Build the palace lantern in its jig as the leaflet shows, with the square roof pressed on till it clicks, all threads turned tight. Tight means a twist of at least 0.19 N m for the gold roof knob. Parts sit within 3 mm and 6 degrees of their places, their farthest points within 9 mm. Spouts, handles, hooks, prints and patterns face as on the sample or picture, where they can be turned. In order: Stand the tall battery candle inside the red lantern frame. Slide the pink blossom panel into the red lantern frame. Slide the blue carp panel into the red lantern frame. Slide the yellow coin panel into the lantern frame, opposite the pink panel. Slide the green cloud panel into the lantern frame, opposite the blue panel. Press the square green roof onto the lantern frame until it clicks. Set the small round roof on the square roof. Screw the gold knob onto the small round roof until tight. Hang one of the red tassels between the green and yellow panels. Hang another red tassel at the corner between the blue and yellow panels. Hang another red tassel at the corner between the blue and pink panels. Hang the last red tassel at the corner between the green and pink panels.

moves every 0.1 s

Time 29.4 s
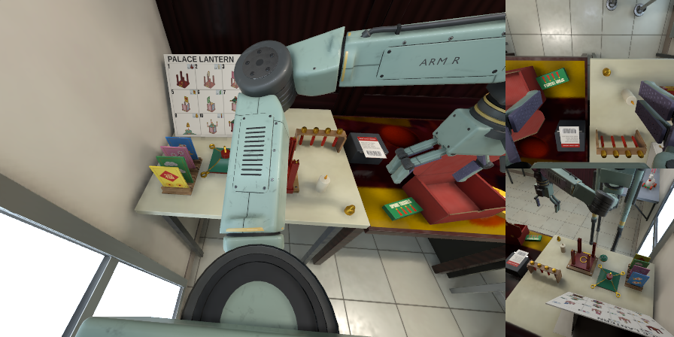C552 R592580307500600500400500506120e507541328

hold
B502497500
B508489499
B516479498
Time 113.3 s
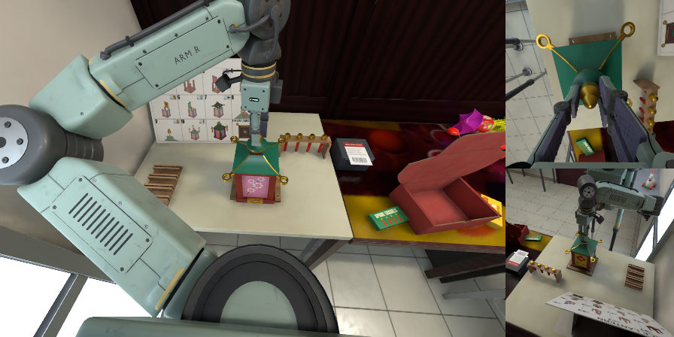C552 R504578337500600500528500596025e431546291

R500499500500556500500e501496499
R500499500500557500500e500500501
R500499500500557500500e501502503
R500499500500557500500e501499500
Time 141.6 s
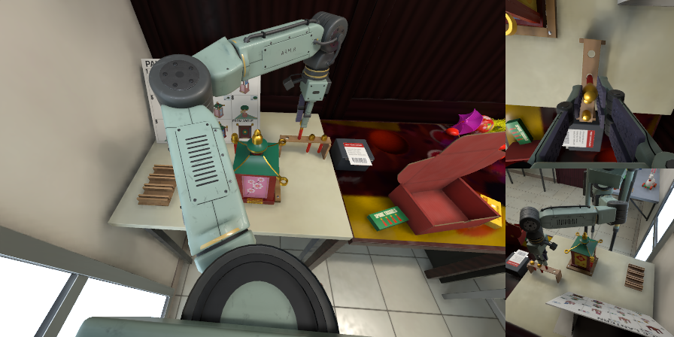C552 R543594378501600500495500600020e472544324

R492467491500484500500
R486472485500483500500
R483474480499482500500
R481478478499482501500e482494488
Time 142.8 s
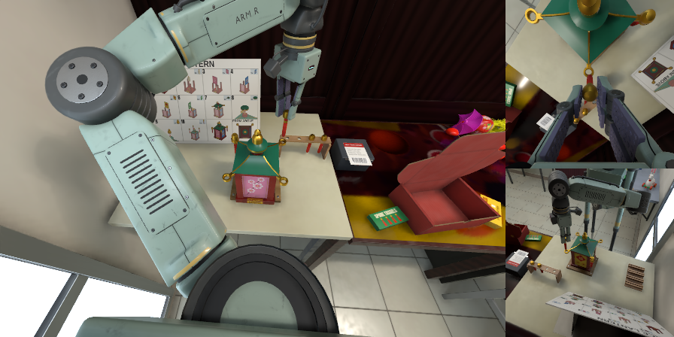C552 R523572354500600500433500574020e451537307

hold
R500500500
hold
R500501500
R501502499
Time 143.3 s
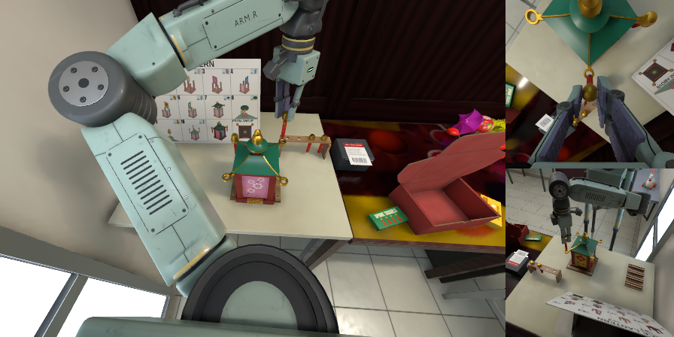C552 R523573354500600500433500574020e450538307

R501504499
R501506500
R500507500
R500511500
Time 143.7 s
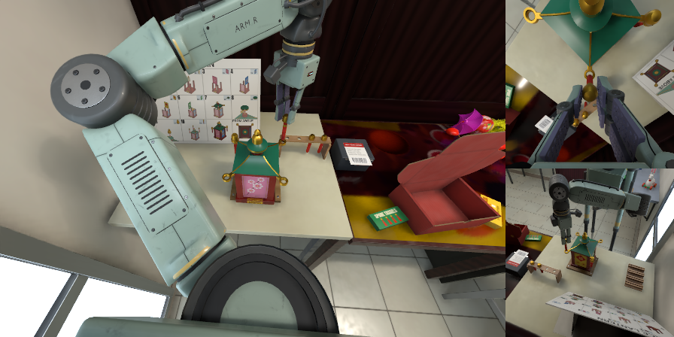C552 R524575354500600500433500574020e450539308

R500516500
R500524500
R500529500e494511501
R500530500
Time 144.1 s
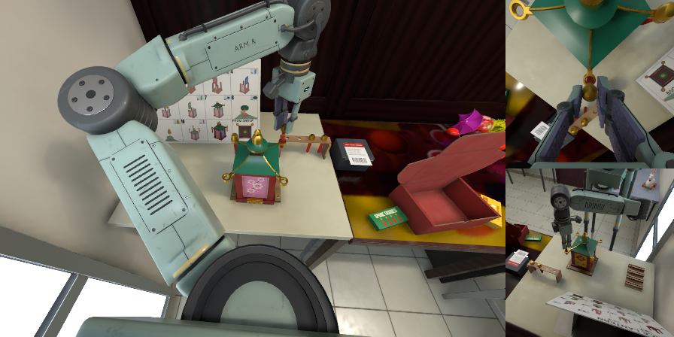C552 R524585354500600500433500574020e448543309

R500528500
R500520500
R500513500
hold
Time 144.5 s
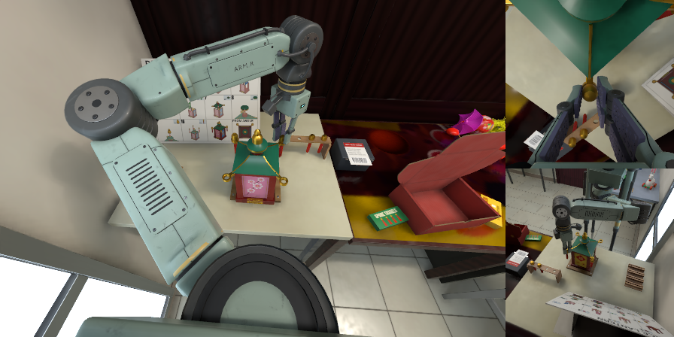C552 R524594354500600500433500574020e446548309

hold
R500502500500500500515
hold
hold
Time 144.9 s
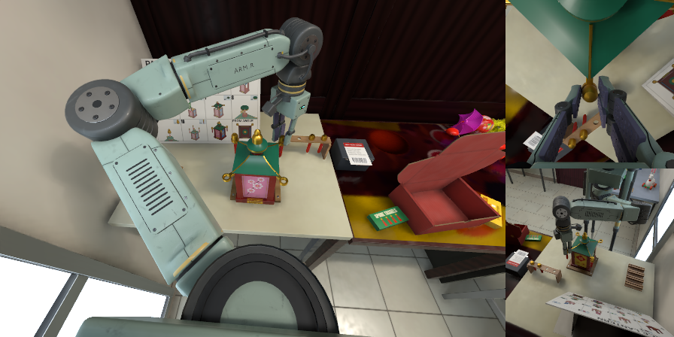C552 R523594354500600500433500574026e446548309

hold
hold
hold
R500498500
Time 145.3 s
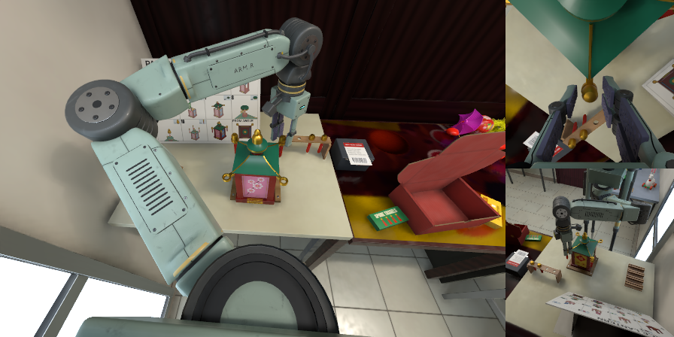C552 R524594354500600500433500574035e446548309

R500491500
R501484500500500500503e504490498
R503479502500503500500
R507478505500507500500
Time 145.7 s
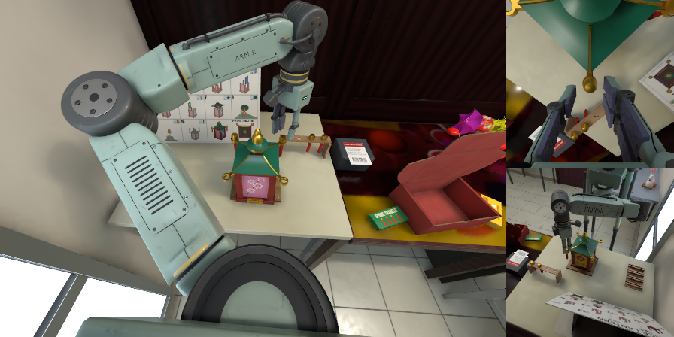C552 R524587355500600500435500576038e448545309

R516485512500512500500
R525494518500515501500
R530502522500518501500e530503522
R531507523500519500500e530505521
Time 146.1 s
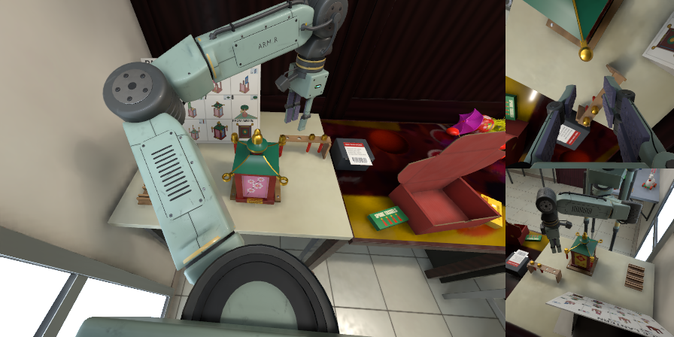C552 R535585363500600500455500589038e458544317

R530511523501519500500
R529514522501518500500
R528517521500518500500
R527518520500519499500
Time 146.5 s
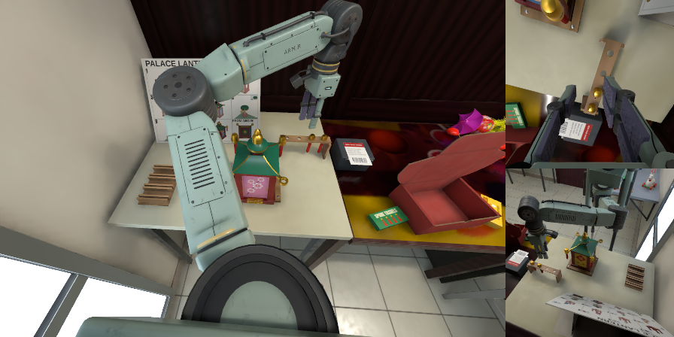C552 R547591372499600499481501598038e471549326

R525523518501519499500e523513513
R521525516501518500500
R513522510501512500500
R506518505501507499500
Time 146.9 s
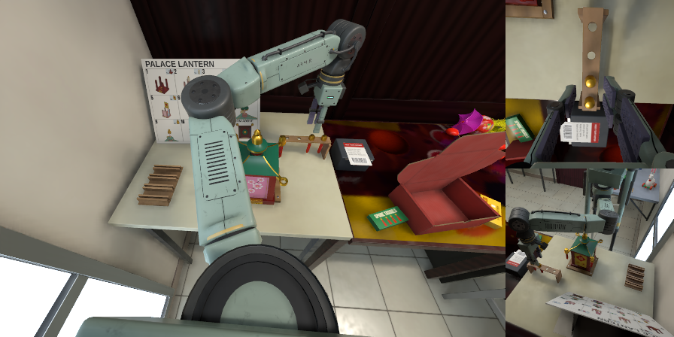C552 R555601378500600499503501600038e480555330

R501510501501503499500
hold
hold
R500500500500500500500
hold
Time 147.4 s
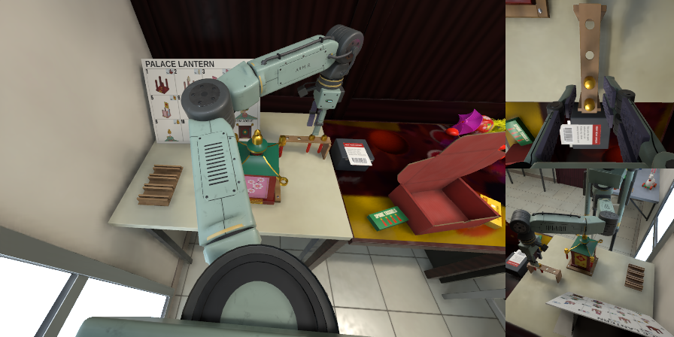C552 R555602378500600500505500600038e479557331

R500505500
R500510500
R500517501
R500520501e498508501
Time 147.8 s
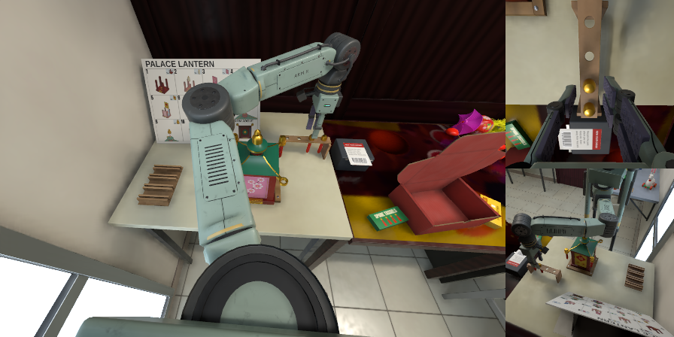C552 R555608378500600500504500600038e479559331

R500518500e499505501
R500511500500500500472
R500505500
R500503500
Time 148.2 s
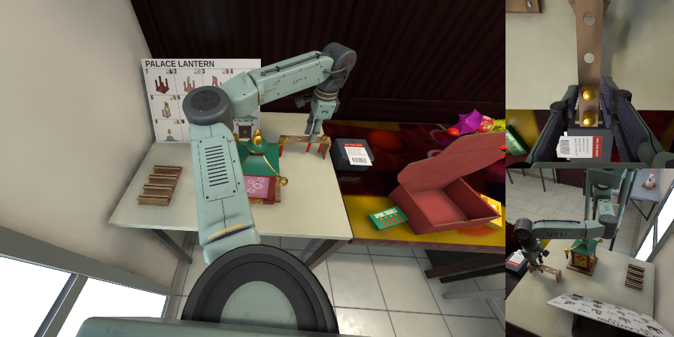C552 R555612378500600500504500600028e478561331

hold
hold
hold
hold
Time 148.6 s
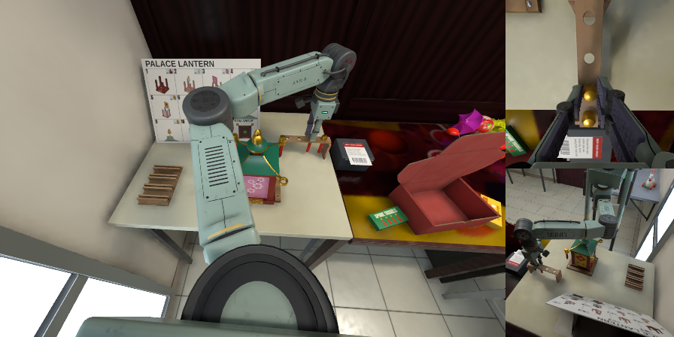C552 R555612378500600500504500600020e478561331

hold
R500493500
R500484500
R500475500500502500500
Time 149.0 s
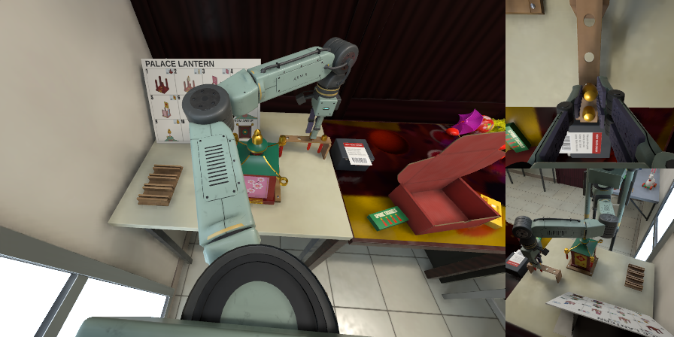C552 R555608378500600500505500600020e478560331

R500470500500505500500
R500465500500507501500e507481497
R499462498500508501500e507479496
R495464490500508500500e498482494
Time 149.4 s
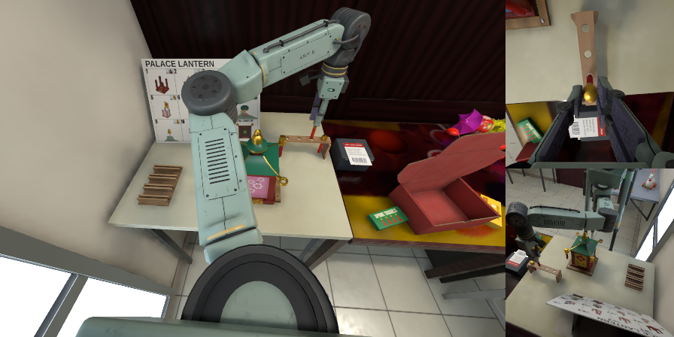C552 R555592377500600500515500599020e481553330

R490467480500509500500e487485491
R483473471500511500500e477488489
R478475463500513500500e470490486
R475479458499514500500e469493485
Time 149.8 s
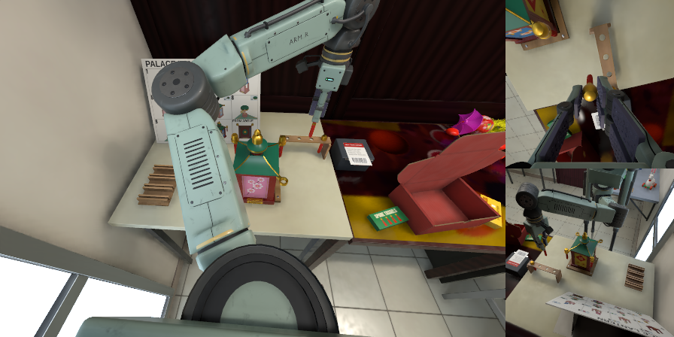C552 R547581364500600502532499595020e472547325

R475481457499514500500e469495484
R475483456499514501500e471497484
R475484456499514501500e471496482
R474486456498514501500e470487475
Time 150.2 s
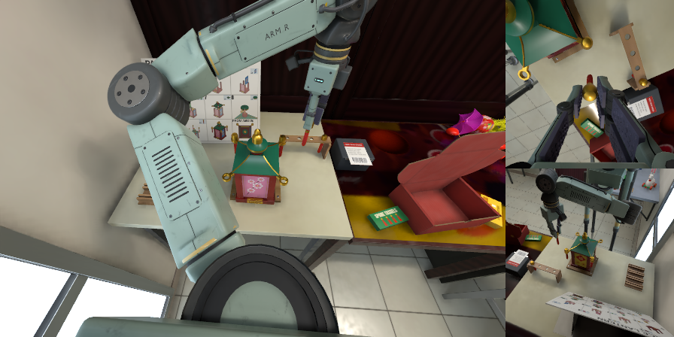C552 R537573345500600502551499586020e459545318

R473487454498514500500e469488473
R474489455499514500500e472498477
R474492455499514500500e473504479
R477498459499513500500e474499475
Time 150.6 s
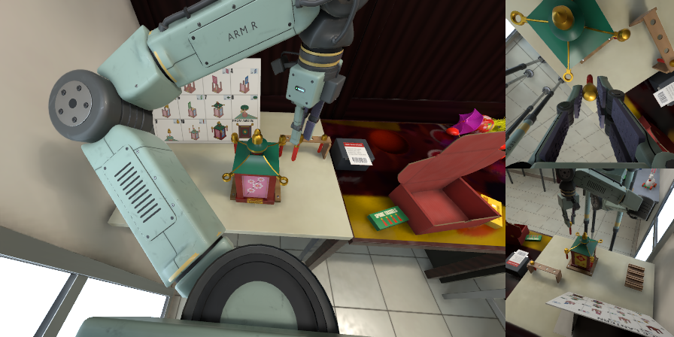C552 R526569326500600502567499574020e446543307

R480504465498511500500e476498475
R487509477498507501500
R494511489499503500500
R498508496
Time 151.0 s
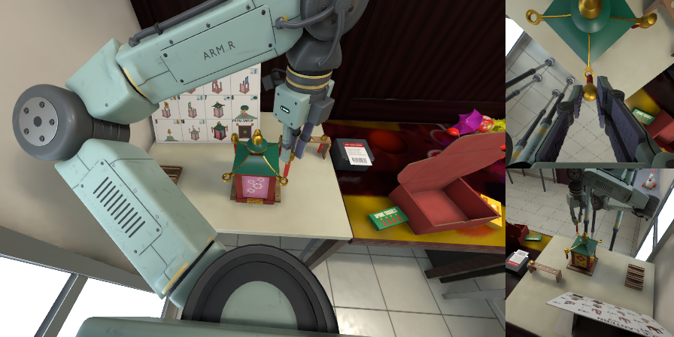C552 R521573317500600500574500568020e439544300

hold
hold
hold
R500502500
R500504499499501500500
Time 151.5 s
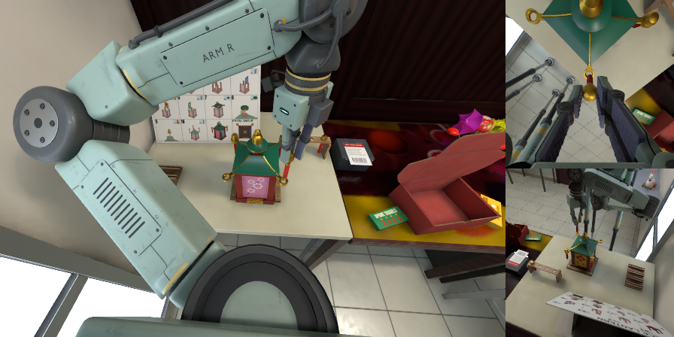C552 R521573317500600500574500568020e439544300

R500506499
R500507500500500500500
R500511500
R499515500e498505499
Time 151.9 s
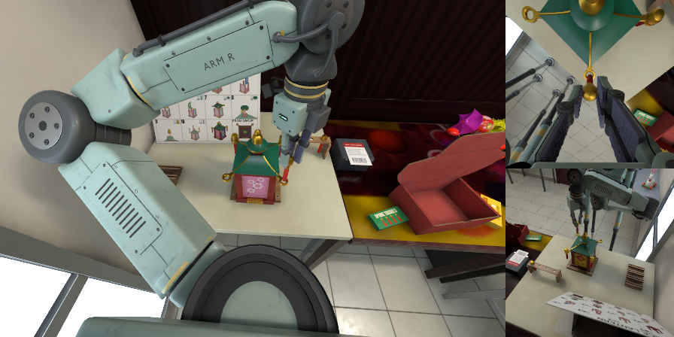C552 R521577317500600500574500567020e438546300

R500522500e496508499
R500528500e495512500
R500530500e494506495
R500527500e494497490
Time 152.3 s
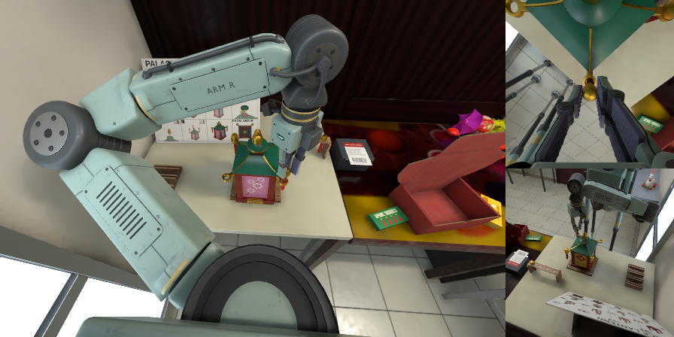C552 R521588317500600499574500567020e436550299

R500520500e496496492
R500512500
R499506500
hold
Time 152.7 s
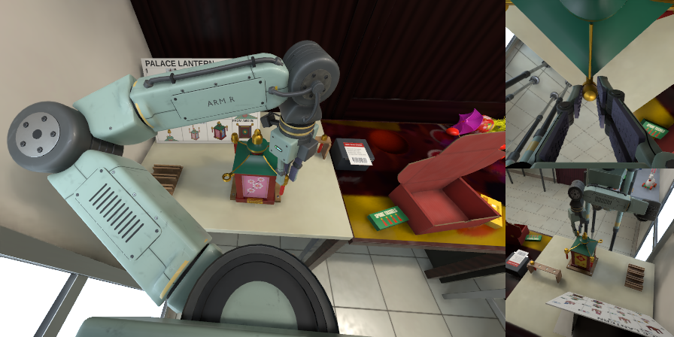C552 R521593317500600500574500567020e434549297

hold
R500501500500500501515
hold
R500501500500500500500
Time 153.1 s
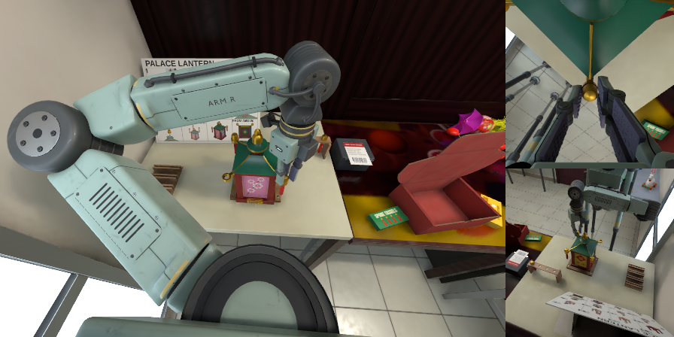C552 R521594317499600500574500567024e435549297

hold
hold
hold
R500499500
R500493500
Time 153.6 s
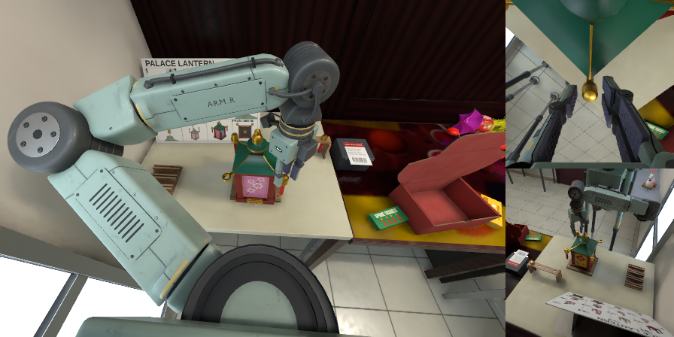C552 R521594317500600500574500567035e435549297

R501485501500500500503
R503480504500499500500
R507480509500497500500e509485503
R515485520500492500500e517481509
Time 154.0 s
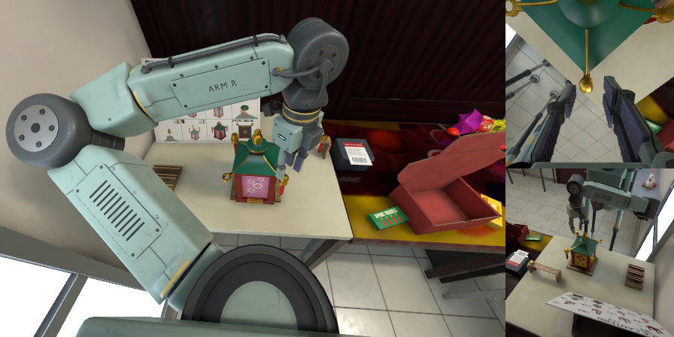C552 R523586319500600500573500569038e437545298

R524491531500488500500e526482518
R530498538500486500500e531484522
R531502541500485500500e533497529
R530505540501485500500e533508532
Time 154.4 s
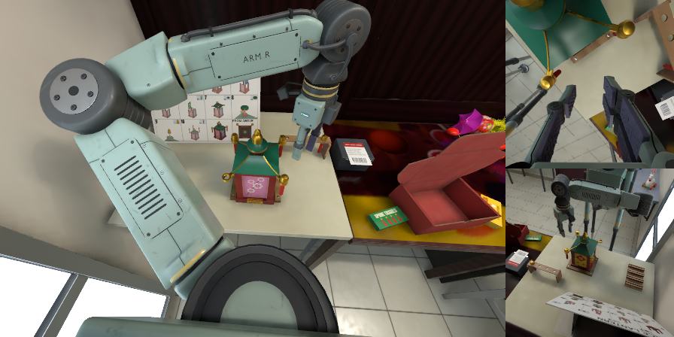C552 R534584334500600499558501582038e449540308

R531508541501485500500e533506528
R531509541501485500500e534501523
R531509540501486500500e535500520
R531510540501486499500e535501518
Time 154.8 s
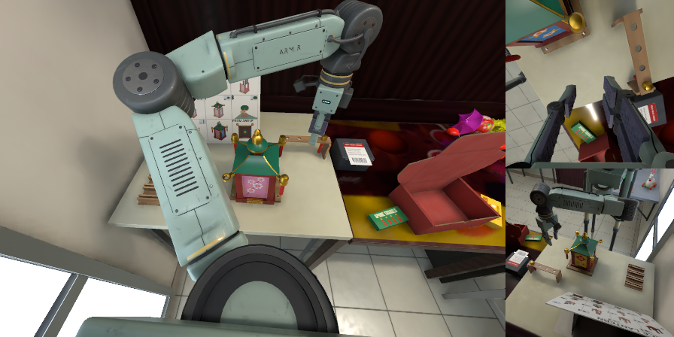C552 R547588352499600499539501592038e465541319

R531512540501485499500
R531515541502484500500
R529517539502485500500
R526520535501487500500e534510513
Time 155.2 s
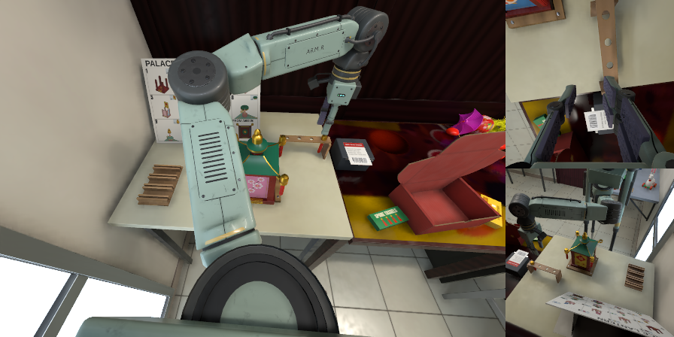C552 R560593368499600499518501598038e481544327

R523523529501488499500e529511511
R515521519501492499500e517510507
R506515509501496500500
R502508503501498500500
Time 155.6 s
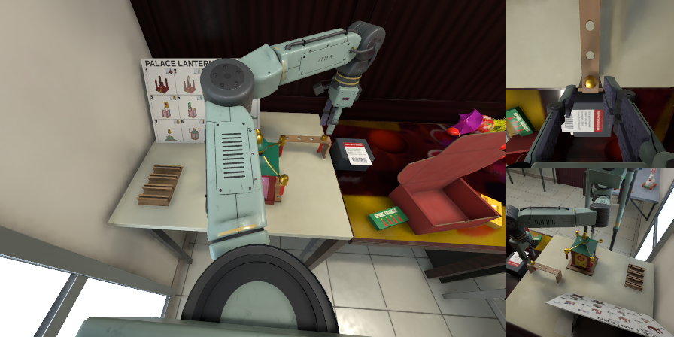C552 R566601377500600499506501600038e490548330

hold
R500501500
hold
R499501500
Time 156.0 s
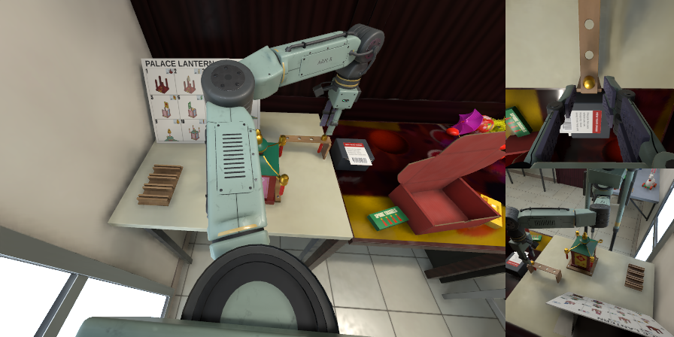C552 R566602377500600500505500600038e489549331

R500505500
R500510499
R500517499
R499521500
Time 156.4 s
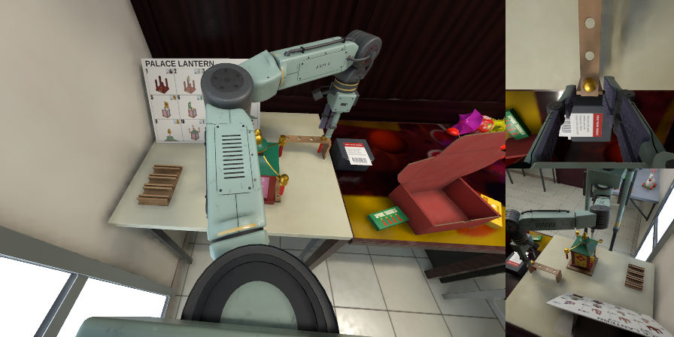C552 R566606377500600500505500600038e489551331

R500518500
R500511500500500499472
R500506500
hold
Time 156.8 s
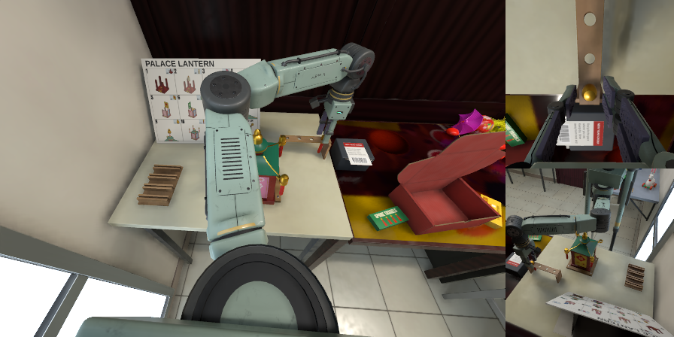C552 R566612377500600500505500600034e488554332

R500501500
hold
hold
hold
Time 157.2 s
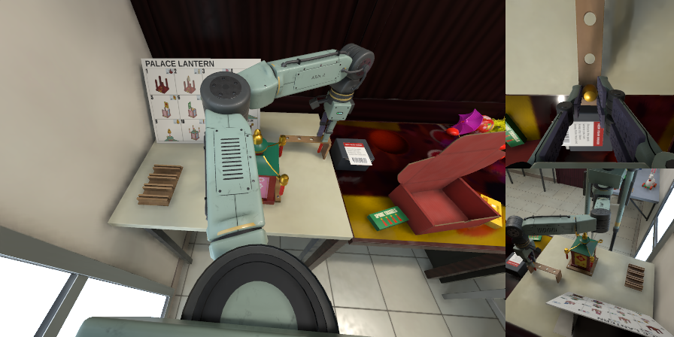C552 R566612377501600500505500600020e488554332

hold
R500492500e501492498
R500483500
R500474500500498500500
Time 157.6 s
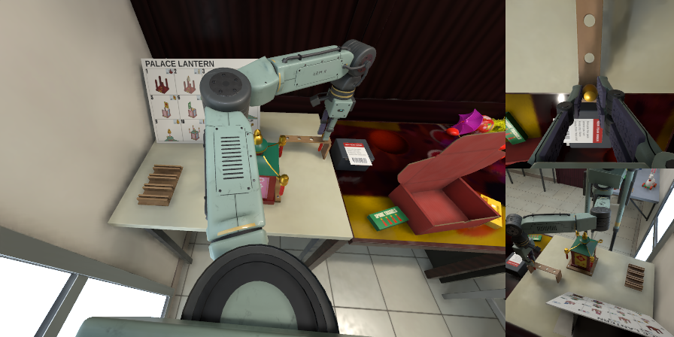C552 R566609377501600500505500600020e488552331

R500469500500495500500
R500463500500493500500e506481494
R499459497500493501500e506478492
R495459489500493501500e498478490
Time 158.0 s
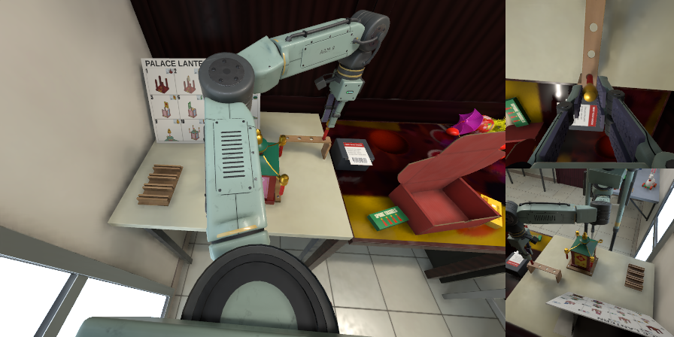C552 R566593377500600500496500600020e490544329

R490462479500493500500e488480489
R483468469500492500500e476490491
R477473462499491500500e469493489
R473479459499490500500e464490484
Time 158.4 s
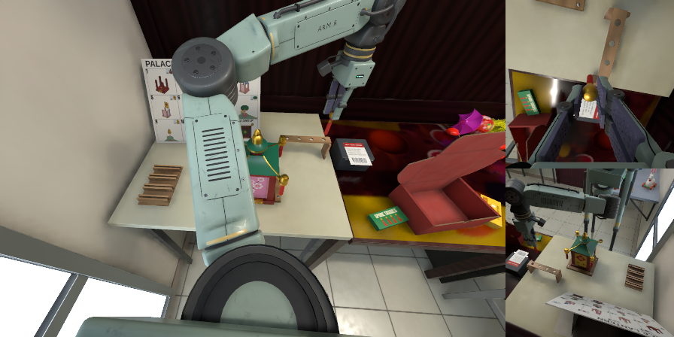C552 R559579365501600501484499599020e481538324

R470483457499490500500e463495485
R467486458499491501500e463503487
R465488461498491501500e463501483
R462489464498490500500e462497477
